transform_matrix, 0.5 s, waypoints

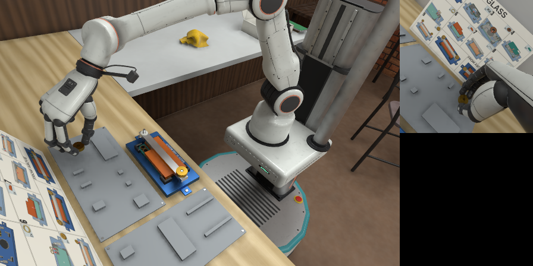R 703 -183 55, 2 0 -100, 97 23 2, 20, tips 21 45 177, 34 86 179, 8 86 178, -14 58 81, -31 59 73. Base. Camera 837 396 616, -53 -52 -67, -77 63 12
matrix: -0.233 0.972 0.019 0.703 0.973 0.233 0.002 -0.183 -0.002 0.019 -1.000 0.055; gripper: 0.020; thumb: 0.021 0.045 0.177; index: 0.034 0.086 0.179; middle: 0.008 0.086 0.178; ring: -0.014 0.058 0.081; little: -0.031 0.059 0.073
base: 0.000 0.000 0.000

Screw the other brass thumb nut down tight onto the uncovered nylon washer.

matrix: -0.519 0.855 0.011 0.665 0.855 0.519 0.014 -0.173 0.006 0.017 -1.000 0.092; gripper: 0.005; thumb: 0.023 0.061 0.173; index: 0.032 0.077 0.176; middle: 0.008 0.081 0.176; ring: -0.015 0.061 0.080; little: -0.031 0.060 0.072
